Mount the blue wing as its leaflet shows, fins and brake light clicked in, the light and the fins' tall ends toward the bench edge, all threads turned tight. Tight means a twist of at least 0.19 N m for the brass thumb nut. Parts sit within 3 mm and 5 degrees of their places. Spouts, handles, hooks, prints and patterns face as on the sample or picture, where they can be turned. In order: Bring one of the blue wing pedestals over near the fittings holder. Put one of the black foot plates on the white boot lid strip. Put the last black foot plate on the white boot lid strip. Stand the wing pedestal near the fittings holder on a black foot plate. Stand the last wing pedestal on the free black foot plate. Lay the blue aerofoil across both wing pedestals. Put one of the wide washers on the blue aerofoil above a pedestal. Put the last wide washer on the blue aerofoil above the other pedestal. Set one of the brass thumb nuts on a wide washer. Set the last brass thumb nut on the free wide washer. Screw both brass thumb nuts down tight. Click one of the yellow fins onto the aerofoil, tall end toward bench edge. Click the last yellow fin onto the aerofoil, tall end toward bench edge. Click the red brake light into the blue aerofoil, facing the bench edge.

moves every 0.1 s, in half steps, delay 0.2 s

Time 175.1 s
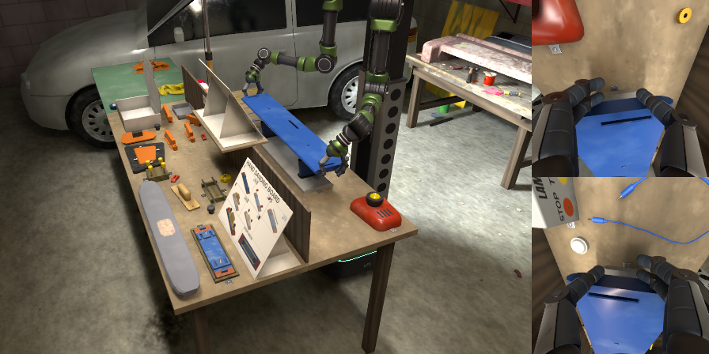C533 R475754847494599486584513553044t500469645i512530647m488530646e575701836 L562755649485599505404487474044t500531645i512470646m488470646e618701732

R512504488 L499504518
R512508488 L499508518
R512508488 L497508519
R512510486 L497508517m500500499
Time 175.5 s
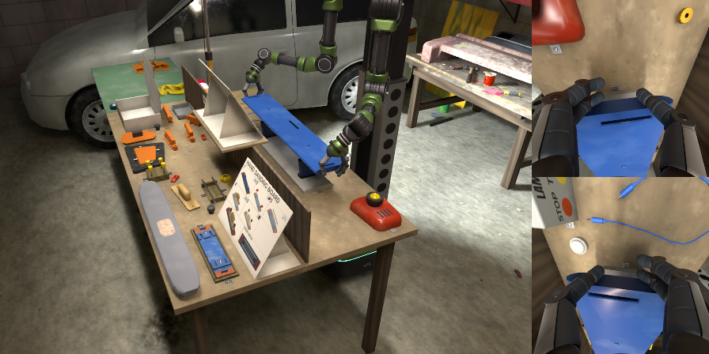C533 R476755847494599486584513553044t500469645i512530647m488530646e575701836 L562755649486599506404487475044t500531646i512470646m488470647e618701732

R510508486 L497508517
L497506517t500504500
hold
Rm500499500
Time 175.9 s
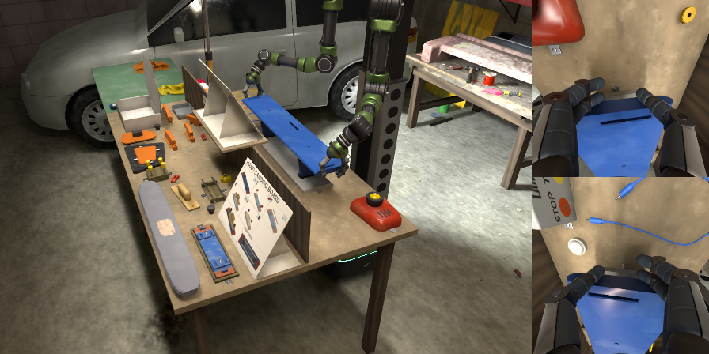C533 R476757847494599486584513553044t500469645i512530647m488530646e575701836 L562757650486599506404488475044t500531646i512470646m488470647e618701732

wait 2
R512508486 L497510517m500501499
R512520486 L495520517
R510528486t500496501 L495528517t500504500
R510530486500496498500 L495530517
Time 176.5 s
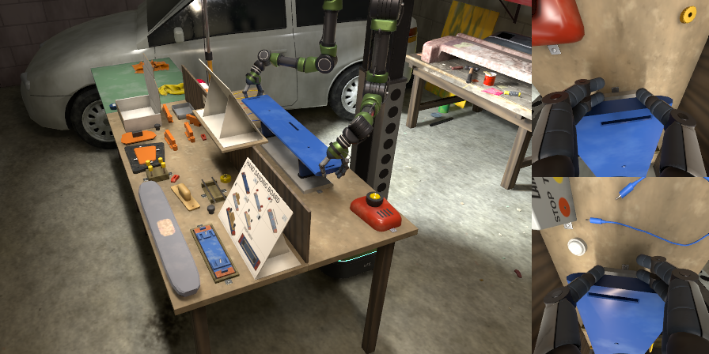C533 R476757847494599486584513553044t500469645i512530647m488530647e575701836 L563757650486599506404487474044t500531646i512470646m488470647e618701732

R510528486 L495530517m500501500
R510526486 L495528517
R510522486498494498500 L497522517
R512518486 L497518517
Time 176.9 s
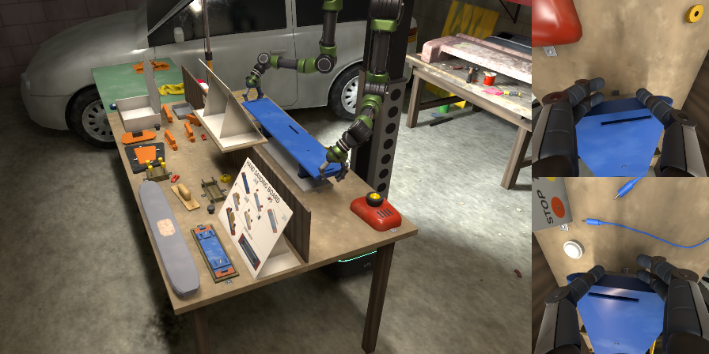C533 R476762847495599486584512553044t500469646i512530647m488530647e575701836 L562762649486599506404487474044t500531645i512470646m488470646e618701731

hold
Rt500497500
R512502488
hold
